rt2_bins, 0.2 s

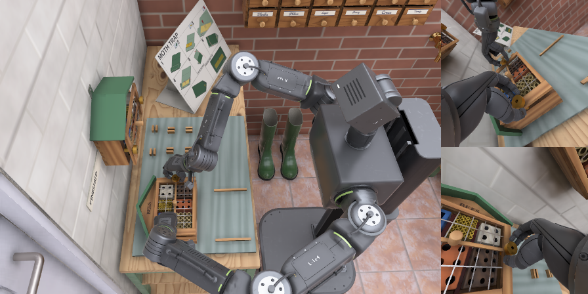R 579 -46 920, 3 -2 -100, 89 -45 4, 29, tips 12 19 105, 20 61 105, 5 60 105, -8 34 53, -18 34 46. L 582 140 920, 0 -4 -100, -2 100 -4, 29, tips 14 -18 104, 20 -60 106, 5 -59 105, -8 -34 50, -18 -33 45. Base. Camera 457 539 1953, -3 -56 -83, -100 4 1

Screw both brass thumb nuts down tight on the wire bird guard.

0 129 128 128 129 129 188 161 128 128 128 128 128 128 128 128 128 128 128 129 128 128 129 128 128 127 131 128 189 163 127 128 128 128 128 128 128 128 128 128 128 130 128 128 129 128 128 128
